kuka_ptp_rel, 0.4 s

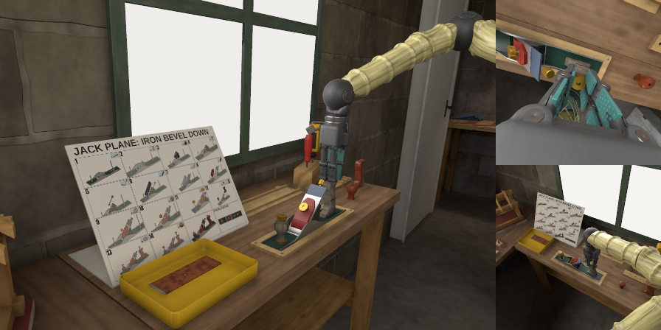R joints 132 54 33 106 -72 -65 -114, 706 -397 135, 1 0 -100, -50 -87 0, 20. Torso joints 679. Base. Camera 773 658 426, 17 -95 -26, -98 -18 3

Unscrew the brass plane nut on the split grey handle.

PTP_REL {A1 -1.05, A2 0.83, A3 1.70, A4 0.04, A5 -1.13, A6 -1.15, A7 -20.82}
GRIP(10.1)
